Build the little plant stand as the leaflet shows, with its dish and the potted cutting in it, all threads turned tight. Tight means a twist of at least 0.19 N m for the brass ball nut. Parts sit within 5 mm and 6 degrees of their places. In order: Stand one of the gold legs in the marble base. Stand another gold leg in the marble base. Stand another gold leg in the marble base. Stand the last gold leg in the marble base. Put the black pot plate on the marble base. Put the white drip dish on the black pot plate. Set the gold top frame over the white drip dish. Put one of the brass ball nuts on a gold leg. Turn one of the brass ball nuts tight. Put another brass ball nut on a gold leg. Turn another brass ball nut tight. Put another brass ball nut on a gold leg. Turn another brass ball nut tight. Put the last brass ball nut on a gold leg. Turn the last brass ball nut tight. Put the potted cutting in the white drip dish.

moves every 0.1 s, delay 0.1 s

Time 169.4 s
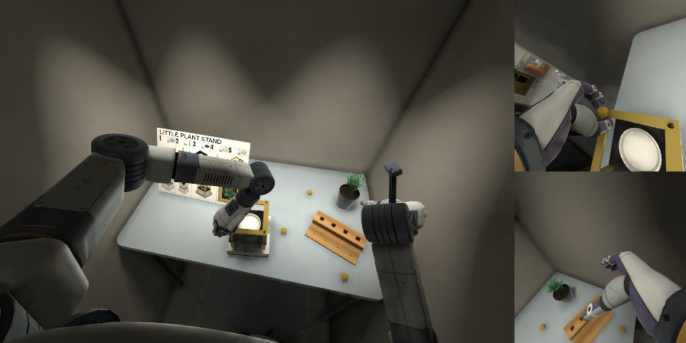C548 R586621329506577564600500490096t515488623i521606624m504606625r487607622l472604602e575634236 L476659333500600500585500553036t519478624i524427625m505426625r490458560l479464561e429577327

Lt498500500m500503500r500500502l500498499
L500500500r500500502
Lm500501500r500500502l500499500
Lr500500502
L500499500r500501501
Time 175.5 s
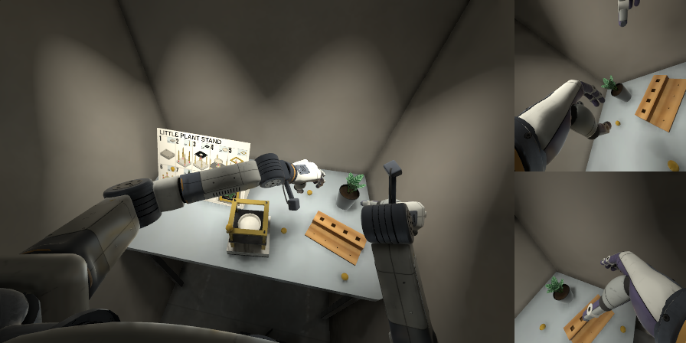C548 R586621329506577564600500490096t515488623i521606624m504606625r487607622l472604602e575634235 L542641359521595524411529465041t515481624i524425626m506425625r490460566l479461560e431601315

L494523497493482499500
L493525496493482500500e507521482
L492526495493482501500
L491527494493482501500
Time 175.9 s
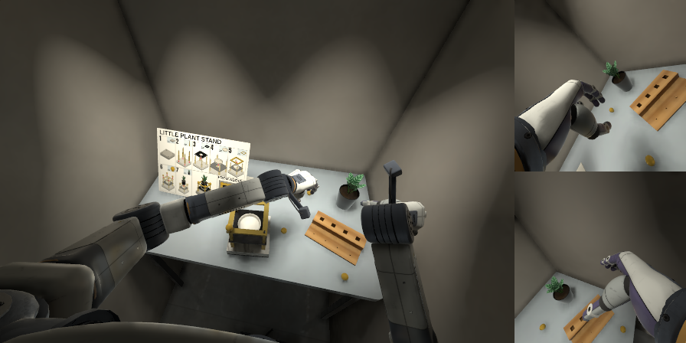C548 R586621329506577564600500490096t515488623i521606624m504606625r487607622l472604602e575634235 L539651358517597519424525440041t515481624i524425626m506425625r490460566l479461560e434611307

L489529494493482501500
L488532494493482502500
L487534494494482503500
L487537493494482504500
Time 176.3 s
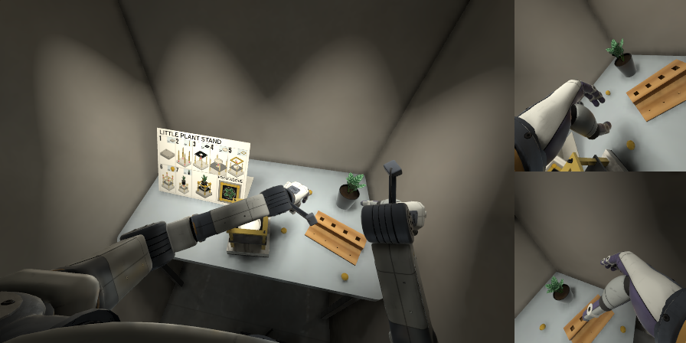C548 R586621329506577564600500490096t515488623i521606624m504606625r487607622l472604602e575634236 L534663355511599512443516419041t515481624i524425626m506425625r490460566l479461560e437619299

L487539493493482504500e513512484
L488541494493482504500e515509486
L489543495495483504500e517508486
L492538496496486503500
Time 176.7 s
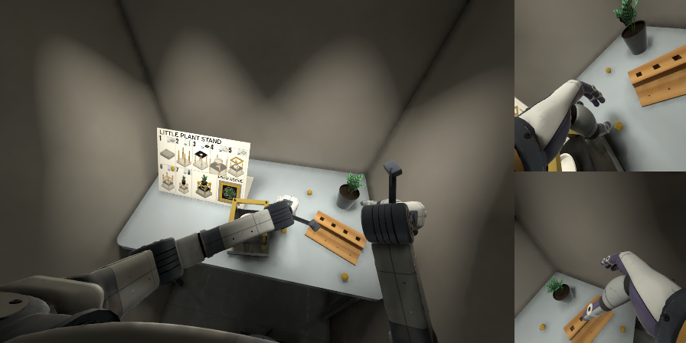C548 R586621329506577564600500490096t515488623i521606624m504606625r487607622l472604602e575634236 L529680352503600504466505406041t515481624i524425626m506425625r490460566l479461560e443624291

L495528497498490502500
L498515499499495501500
hold
L501500500
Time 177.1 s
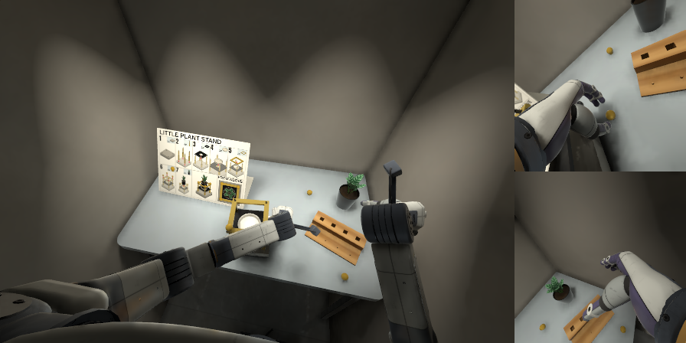C548 R586621329506577564600500490096t515488623i521606624m504606625r487607622l472604602e574634235 L526693350500600500481500402041t515481624i524425626m506425625r490460566l479461560e449626287

hold
L500500500
hold
L500505501
L500514501
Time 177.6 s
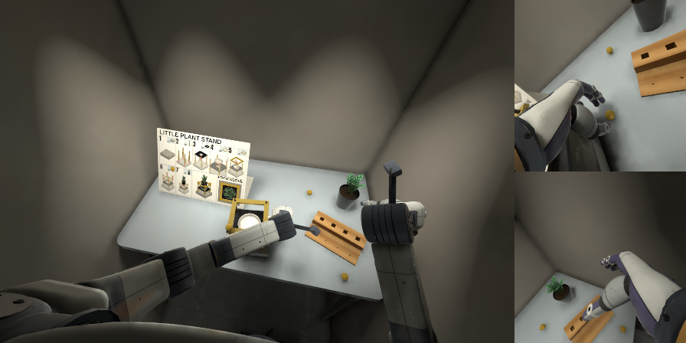C548 R586621329506577564600500490096t515488623i521606624m504606625r487607622l472604602e574634235 L526693351500600500481500402041t515481624i524425626m506425625r490460566l479461560e449626287

L500519500
L500519500
L500514500
L500507500
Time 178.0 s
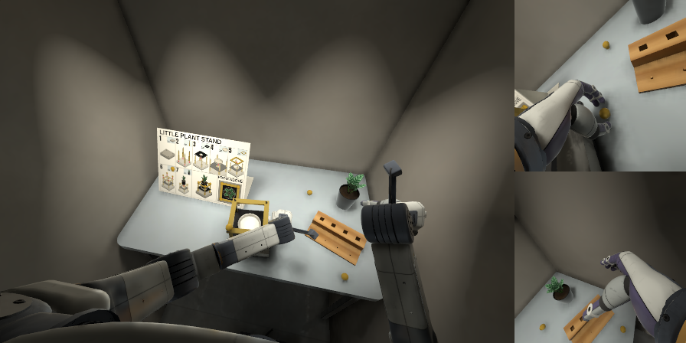C548 R586621329506577564600500490096t515488623i521606624m504606625r487607622l472604602e575634235 L526700351500600500480500402041t515481624i524425626m506425625r490460566l479461560e452627287

hold
hold
Lt500495500i500506500m500505500
hold
Lt500495500i500506500m500505500
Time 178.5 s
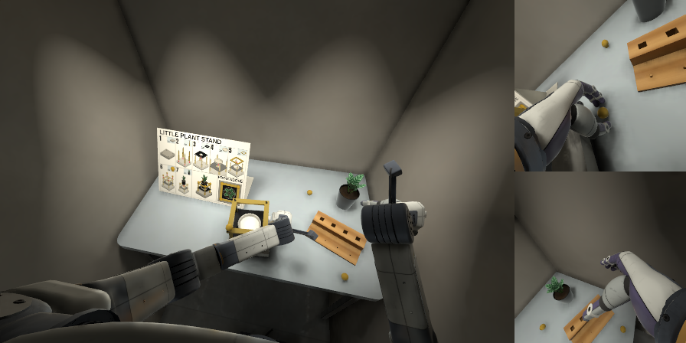C548 R586621329506576564600500490096t515488623i521606624m504606625r487607622l472604602e575634235 L526701351500600500480500402036t515479624i524428626m506428625r490460566l479461560e453627286

Lt500496500i500506500m500505500
Lt500496500i500506500m500505500
Lt500496500i500506500m500505500
Lt500496500i500506500m500505500
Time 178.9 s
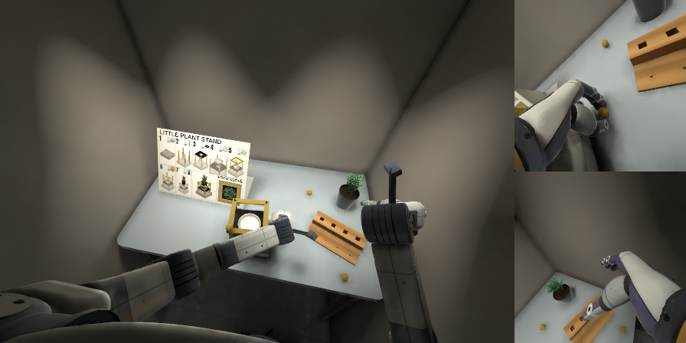C548 R586621329506576564600500490096t515488623i521606624m504606625r487607622l472604602e575634235 L526701351500600500480500402024t515473624i524436626m506434625r490460566l479461560e452627286

Lt500496500i500506500m500505500
Lt500501500i500501499m500505500
Lt500498500i499503499m500501500
Lt501489497i499506498m500503498r500500499l500500499
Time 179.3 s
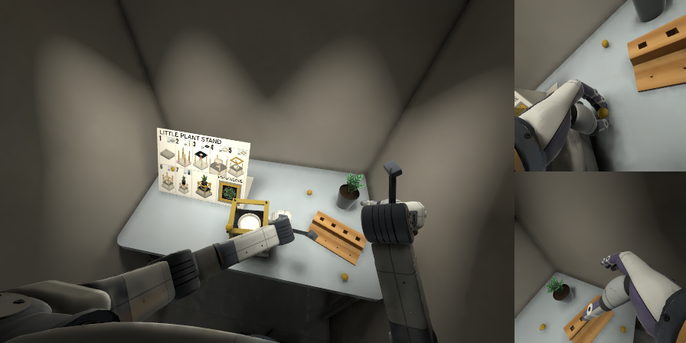C548 R586621329506577564600500490096t515488623i521606624m504606625r487607622l472604602e575634235 L526701351500600500480500402020t515474625i524439626m506439626r490460566l479461560e452627286

Lt502480494i498510497m500506496r500500497l500500497
Lt502483495m500506497l501500497
Lt502484495m500507497r500500497
Lr500500497l501499497
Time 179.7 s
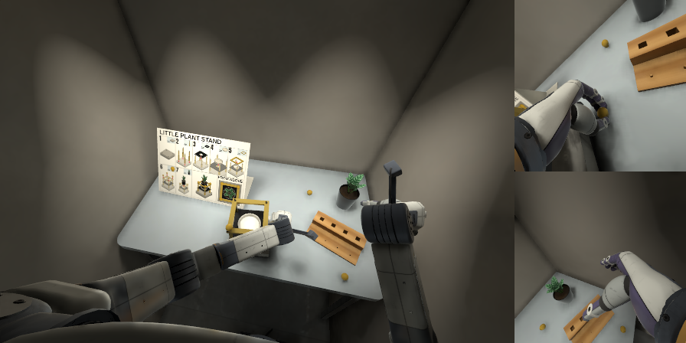C548 R586621329506577564600500490096t515488623i521606624m504606625r487607622l472604602e575634235 L526701351500600500481500402017t515471624i524439626m506439625r490460563l479461557e452627286

Lr500500497
Lr500500497l500500498
Ll501501502
hold
Ll501501502
Ll501501502
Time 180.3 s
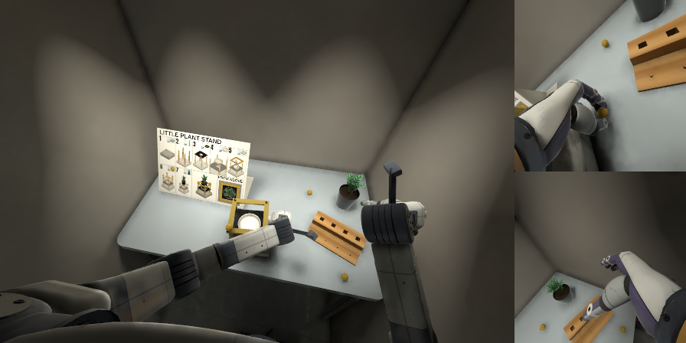C548 R586621329506577564600500490096t515488623i521606624m504606625r487607622l472604602e575634235 L526701351500600500480500402017t515471624i524439626m507439625r491460560l480461556e452627286

hold
Ll501501502
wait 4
L500490500
L500483500
L500487500
